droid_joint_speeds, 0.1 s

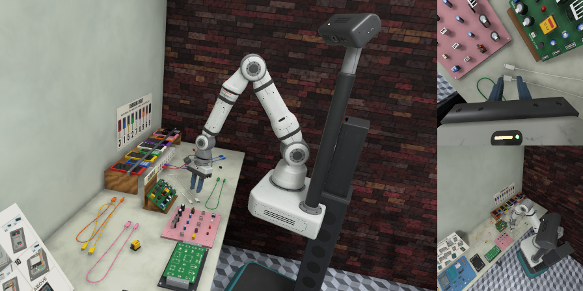R joints -26 30 131 29 15 -80, 418 204 868, 3 15 -99, 98 -20 0, 28. Torso joints 532. Base. Camera -156 1207 1549, 40 -84 -37, -87 -47 12

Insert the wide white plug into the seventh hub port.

[0.13, 0.04, -0.09, -0.01, 0.36, -1.47, 0.75, 0.000, 0.000, 0.000, 0.00]
